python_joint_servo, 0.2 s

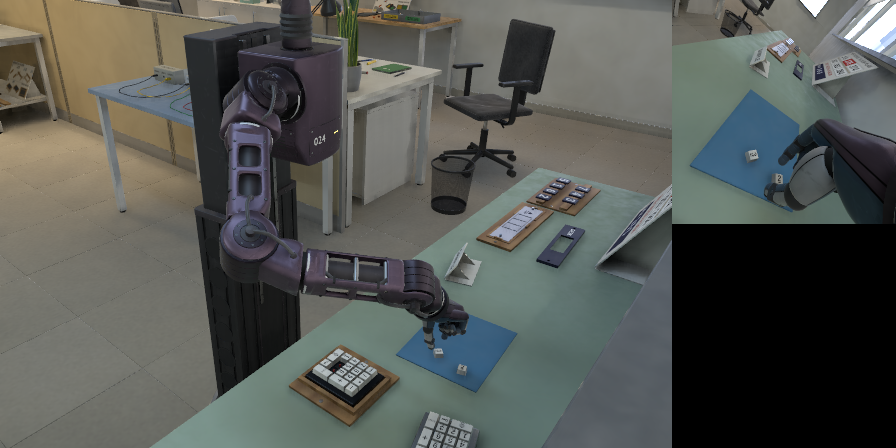R joints 42 50 -60 90 91 -53 -52, 468 -157 840, 1 3 -100, 27 96 3, 14, tips 13 21 105, 13 58 106, 6 37 62, -8 34 55, -18 33 50. Torso joints 712. Base. Camera 735 -940 1502, -47 75 -47, 85 53 1
arm.servo_j([0.739, 0.868, -1.055, 1.569, 1.585, -0.930, -0.905])
arm.gripper.move(0.014)
arm.move_thumb(0.013, 0.021, 0.105)
arm.move_index(0.013, 0.058, 0.106)
arm.move_middle(0.006, 0.037, 0.062)
arm.move_ring(-0.008, 0.034, 0.055)
arm.move_little(-0.018, 0.033, 0.050)
torso.move(0.712)
base.move(0.000, 0.000, 0.000)

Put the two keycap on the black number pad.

arm.servo_j([0.854, 0.673, -1.067, 1.247, 1.706, -1.159, -1.295])
arm.move_thumb(0.013, 0.020, 0.105)
arm.move_middle(0.006, 0.037, 0.061)
